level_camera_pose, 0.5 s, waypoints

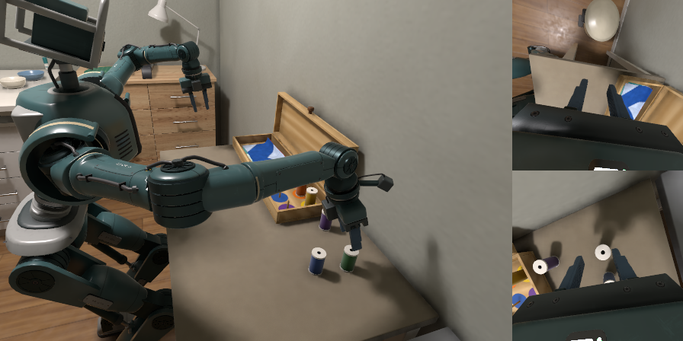R 238 459 508, 33 94 4, 15 -1 -99, 52. L -197 386 1128, 17 98 5, 94 -17 30, 36. Base. Camera 1354, 3 51 86, 100 -5 0
R560615377533594504515499401052 L451596532517598505594483530036 B500500500

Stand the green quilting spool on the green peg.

R561621374534594504515499401052 L451597532
